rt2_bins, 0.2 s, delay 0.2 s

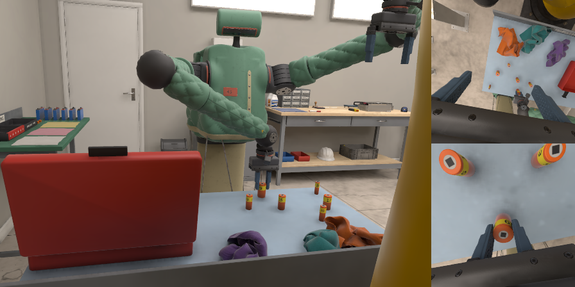R 476 23 53, 0 0 -100, -2 -100 0, 32. L 806 237 552, 0 0 -100, 0 -100 0, 110. Base. Camera 1623 -450 504, -95 23 -22, 22 97 4

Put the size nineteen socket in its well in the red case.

0 130 119 152 128 128 129 254 128 128 128 128 128 128 0 128 128 128
